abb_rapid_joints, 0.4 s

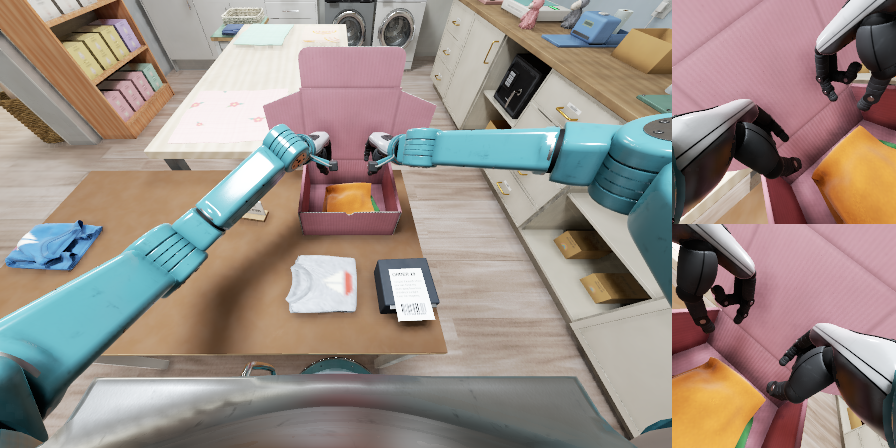R joints 94 30 -109 86 34 -36 84, 647 -95 944, 24 20 -95, 95 18 27, 18, tips 15 24 124, 15 70 125, 6 43 74. L joints 56 11 -47 80 17 -59 41, 649 24 945, 25 -20 -95, -95 17 -28, 18, tips 15 -24 124, 15 -70 125, 7 -44 74. Torso joints 320. Base. Head 0 54. Camera 137 0 1365, 58 0 -81, 0 -100 0
T_ROB_R: MoveAbsJ [94.2,29.8,-109.2,85.7,33.6,-36.2,84.4], vmax, fine, tool0;
T_ROB_R: g_MoveTo 18.0;
T_ROB_R: Set_thumb [14.9,23.7,124.1];
T_ROB_R: Set_index [15.4,70.1,125.2];
T_ROB_R: Set_middle [6.4,43.3,74.3];
T_ROB_L: MoveAbsJ [55.6,10.6,-47.4,79.6,16.9,-59.0,40.5], vmax, fine, tool0;
T_ROB_L: g_MoveTo 18.3;
T_ROB_L: Set_thumb [14.8,-23.5,124.4];
T_ROB_L: Set_index [15.4,-70.2,125.5];
T_ROB_L: Set_middle [6.7,-43.6,73.7];
Set_torso [319.6];
Set_base [0.0,0.0,0.0];
Set_head [-0.1,54.4];

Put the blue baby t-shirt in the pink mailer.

T_ROB_R: MoveAbsJ [100.7,32.2,-114.6,92.5,38.8,-31.8,76.8], vmax, fine, tool0;
T_ROB_R: g_MoveTo 29.0;
T_ROB_R: Set_thumb [14.9,16.1,124.1];
T_ROB_R: Set_index [15.3,76.9,125.1];
T_ROB_R: Set_middle [6.3,43.3,74.4];
T_ROB_L: MoveAbsJ [56.8,15.1,-47.8,84.0,24.8,-59.0,32.8], vmax, fine, tool0;
T_ROB_L: g_MoveTo 29.5;
T_ROB_L: Set_thumb [14.9,-16.0,124.3];
T_ROB_L: Set_index [15.3,-77.5,125.4];
T_ROB_L: Set_middle [6.6,-43.7,73.4];
Set_base [-0.1,0.1,0.0];
